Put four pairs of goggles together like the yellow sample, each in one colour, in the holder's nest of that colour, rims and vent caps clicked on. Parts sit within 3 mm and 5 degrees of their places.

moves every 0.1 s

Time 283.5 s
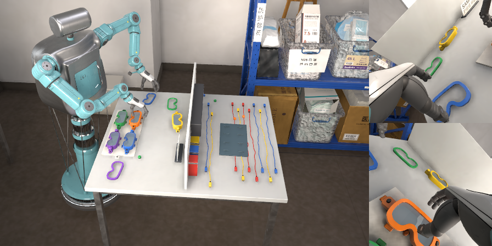C537 R425853747495600500600505497057t515511624i522583625m504583625e361801687 L437849817500600500404500527087t516504624i521403627m504401625e407744870

R493501456500502499500t500499500e487499462 L500529500t500488500i500506499m500512500
R491501447500502499500e482497455 L499529500t500495500i500507499m500511500
R489500442500502499500e478495453 L499522500t500495500i500503500m500505500
R489500441500502500500e475493455 L500513500i500503500m500503500
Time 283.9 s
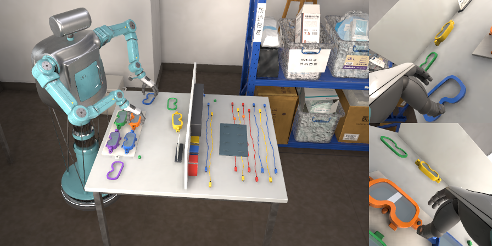C537 R421853726497600500600503495059t515509624i522584625m504584625e353800669 L437859817500600500404500528065t516494624i521412626m504414625e398760874

R490500440499502500500e473491458 L500506500
R490501440499502500500e472489460 Lt500495500i500503500m500502500
R489501440500502499500e470487462 Lt500499500i500503500m500501500
R490500441500502499500e470485465 Lt500497500i500501500m500502500
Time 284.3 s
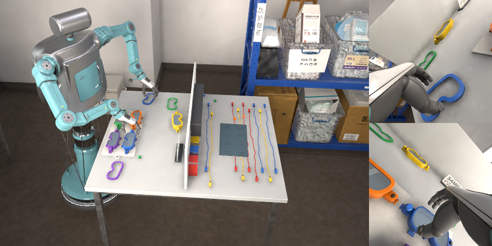C537 R417854702497600500600503492059t515509624i522584625m504584625e341796652 L437861817500600500404500528059t515489624i521415626m504416625e397762874

R490500441500502500500e470483469 Lt500501500i500501500m501500500
R489501441500502500500e471482473 Lm500499500
R489501440500503499500e471481476 L500501500m500499500
R490501440
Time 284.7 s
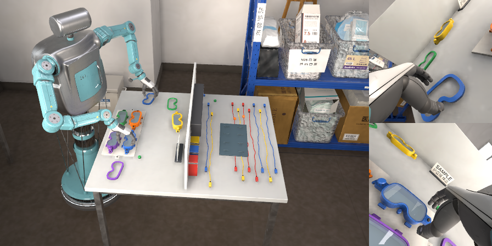C537 R413854677499600500599501489059t515509624i522584625m504584625e329788640 L437861817500600500404500528059t515490624i521415626m504415625e397762874

R490500440500502500500
R490500441500502500500
R490500441499502499500
R490504444499502499500
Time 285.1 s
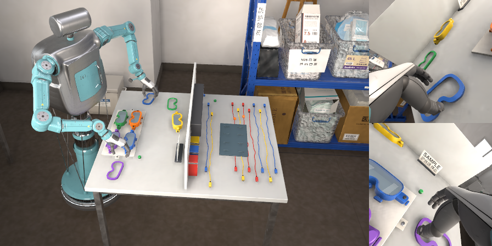C537 R409854652499600500599501486059t515509624i522584625m504584625e319781634 L437861817500600500404500528059t515490624i521415626m504415625e397762874

R491509449500502499500
R493515461
R496518478500501500500
R498515491
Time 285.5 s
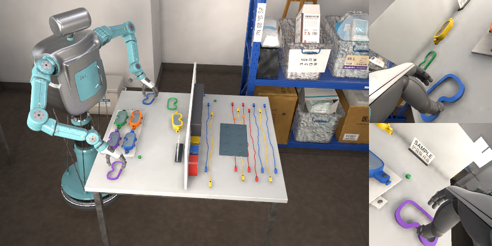C537 R406859636500600500599500484059t515509624i522584625m504584625e317779632 L437861817500600500404500528059t515490624i521415626m504415625e397762874

R499508498
Re502499499
hold
hold
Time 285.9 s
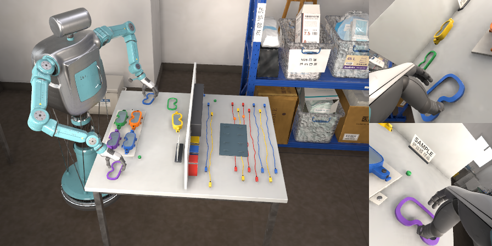C537 R405861635500600500599500484059t515509624i522584625m504584625e317779633 L437861817500600500404500528059t515490624i521415626m504415625e397762874

hold
hold
R502503501 L502503499
R503506501 L504506499
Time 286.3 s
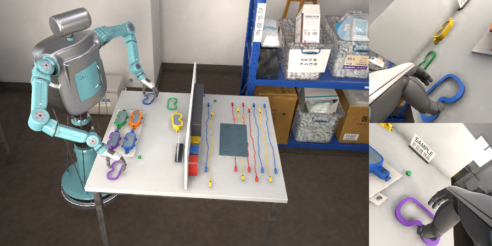C537 R406862635500600500599500484059t515509624i522584625m504584625e318779633 L437862817500600500404500528059t515490624i521415626m504415625e397763874

R502508501 L503508499
R500509500t500504500i500497500m500497500 L501509500t500497500i500502500m500503500
R499508500t500506500i500495500m500495500 L500508500t500495500i500504500m500505500
R500507500i500495500m500495500 L500506500m500505500
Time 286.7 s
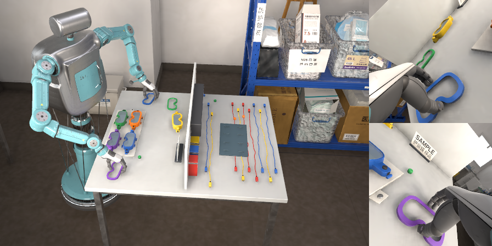C537 R406865635500600500599500484052t515514624i522580625m504581625e319781634 L438865817500600500404500528053t516487624i521418626m504419625e395767874

Rt500504500i500495500m500495500 Lt500496500i501504500m500505500
Rt500504500i500495500m500495500 L500501500t500496500i501505500m500505500
Rt500501500i500499500m501500500 Lt500501500i500505500m499500500
Rt500505500i499498500m500500499 Li500502500m500499500
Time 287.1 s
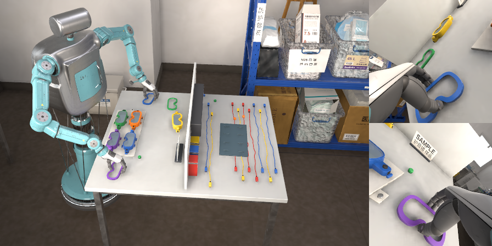C537 R406866635500600500599500484049t515514624i522578626m504578625e319782634 L438866817500600500404500528050t516487625i521422626m504422625e394768874

Rt501509499i499496499m500499499 Lt500496500m500501500
Rt501511499i500494499m500497500 Lt500490499i500504499m500504499
Ri500494499m500497500 Lt500487498i500506499
Rt500510499i500492500m500495500 Lt500489498m500504499
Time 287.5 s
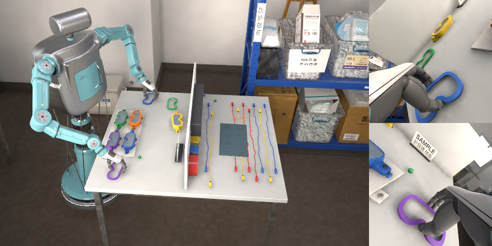C537 R406866635500600500599500484047t515516624i521578625m504578625e319782634 L438866817500600500404500528047t515484624i521422625m504422625e394768874

Ri500492499 Li500507499m500505499
R498495500 L500494499
R496486500500499500500 L500483498
R488476499500498499500 L499474489
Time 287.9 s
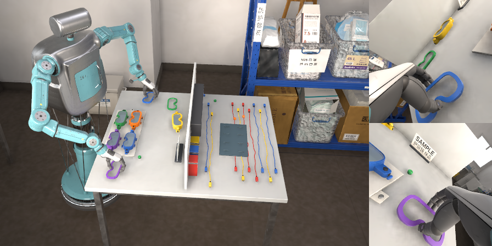C537 R405862635500600500599500485046t515515624i521576625m504577626e318780633 L438861816500600500404500528047t515485624i522423625m504423625e396765874

R475469498500496500500 L496471473500499501500
R465469498500495500500 L494476458500497501500
R462472498500494500500 L492486447500497501500
R466479499500495500500t501512498i499495499m500497499 L491495441500497502500e488570474
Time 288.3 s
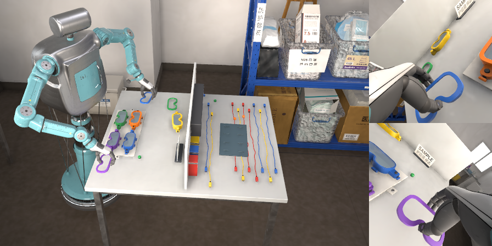C537 R391850634501600499600499491046t515515624i521576625m504577626e304770629 L435853798498600500403498524047t515485624i522423625m504423625e394774872

R475485499501496500500 L491497439500498502500e494569462
R485491499 L491497438500498501500e499563453
L491498439500497501500t501489499i499507499
L491498440500497501500
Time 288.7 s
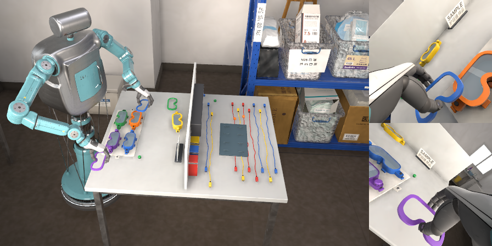C537 R386846634501600500600499494046t515516624i521578625m504578625e297765628 L431852773496600500402496520047t515485624i521423625m504423625e393800853

L491498440500497502500
L491497440500497502500
L491497439500497501500e504522434
L491497439500497501500e504515435
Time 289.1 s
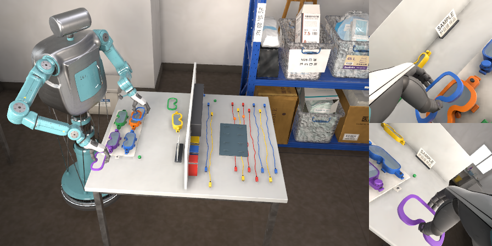C537 R386846634501600500600499494046t515516624i521578625m504578625e297765628 L427851748494600501401494516047t515485624i521423625m504423625e394814827

L491497440500497501500e502509436
L491498440500497502500e499504437
L491498440500497501500e498499437
Rt500510499i500493500 L491497440500497501500e496494439
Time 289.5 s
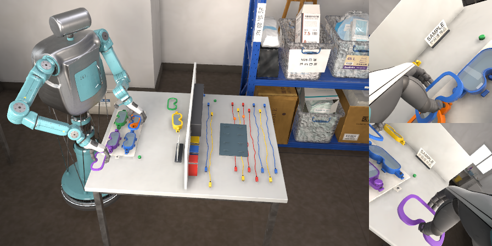C537 R386847634501600500600499494046t515516624i521578625m504578625e297765628 L423850723492600501401492512047t515485624i521423625m504423625e394816800

L490497440499497501500e500487441
L491498442499497501500e509478446
L492501446500498501500e514472450
L494505458500498501500e512474460
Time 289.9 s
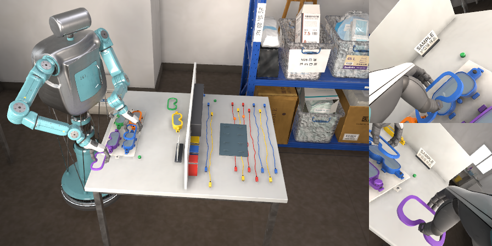C537 R386846634501600500600499494046t515516624i521577626m504578625e297765628 L420850699490600501401490508047t515485624i521423625m504423625e397808776

L497511473e507482475
L499512487499499501500e505490488
L500509496e504495496
Le503497500
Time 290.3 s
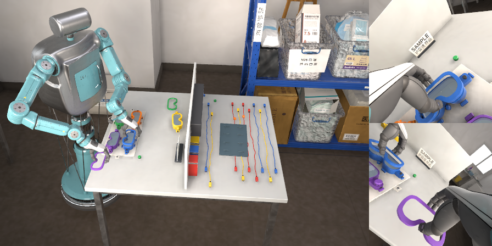C537 R386846634501600500600499494046t515516624i521577626m504578625e297765628 L419854694490599501401490507047t515485624i521423625m504423625e399803769

hold
hold
hold
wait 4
L500503500501501500500
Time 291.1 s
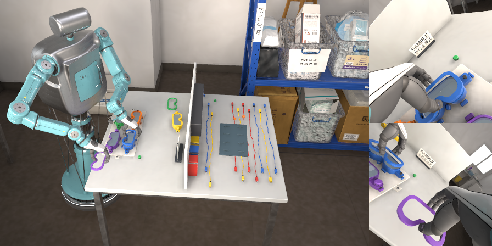C537 R386846634501600500600499494046t515516624i521577626m504578625e297765628 L419854694489599500401489507047t515485624i521423625m504423625e399802769

L500505500502501500500e504497498
L500506500e506496498
L501506501e505497500
L500505501e503497500
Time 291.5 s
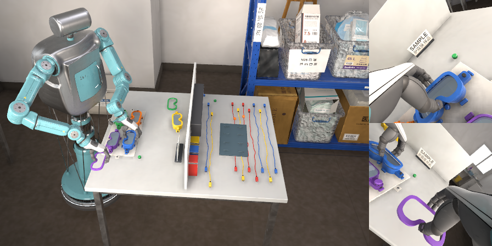C537 R386847634501600500600499494046t515516624i521577626m504578625e297765628 L419856694490599502401489507047t515485624i521423625m504423625e401801769

Le504497500
L498501500
L496500500500501499500e503498500
L495501500500501496500e502497499
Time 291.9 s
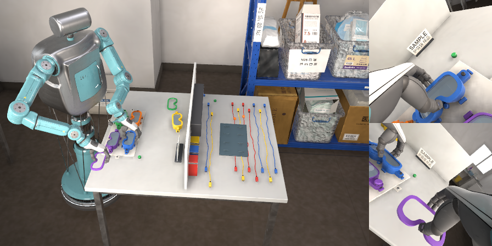C537 R386847634501600500600499494046t515516624i521577626m504578625e297765628 L418857694490599502401490508047t515485624i521423625m504423625e402800769

L497502500500500493500e502497498
L499503500499500493500
L500503500499500495500e501498498
L500502500500500497500
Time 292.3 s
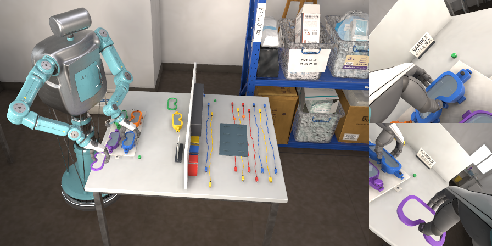C537 R386846634501600500600499494046t515516624i521577626m504578625e297765628 L418858694499600501400499508047t515485624i521423625m504423625e403799768

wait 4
Lt500494500i500503500m500502500
Lt499500500i500501500m500501500
Lt500501500i500499500m500499500
Lt500501500i500498500m500498500
Lt500502500i500498500m500497500
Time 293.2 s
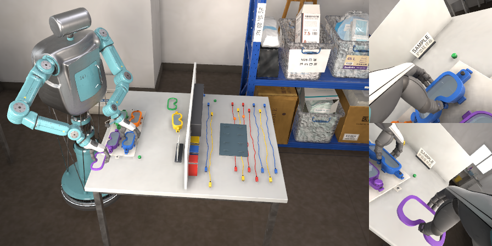C537 R386846634501600500600499494046t515516624i521577626m504578625e297765628 L418858694500600502400500508051t515487624i521421625m504421625e403799768

Li500498500
hold
Lm500499500
Li500499500
L500499500e504498499
L500497500e506495499
